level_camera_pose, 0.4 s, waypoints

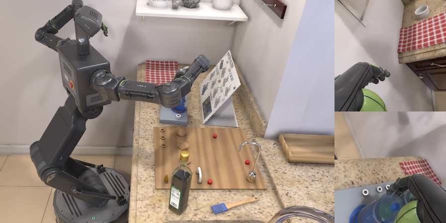R 130 860 1459, 0 100 0, -66 0 75, 62, tips 15 8 125, 24 85 126, 6 84 125, -10 40 66, -21 39 59. L -388 771 1908, 1 100 0, -83 0 -55, 96, tips 15 12 123, 21 -106 124, 4 -106 125, -13 -107 122, -28 -104 102. Base. Camera 1022, 4 57 82, 100 -7 0
R533715615500600500434500575062t500500500i500500500m500500500r500500500l500500500 L403693727501600500417500445096t500500500i500500500m500500500r500500500l500500500 B500500500

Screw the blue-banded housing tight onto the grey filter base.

R533716615500600499451501587039t500505500i500493500m500495500
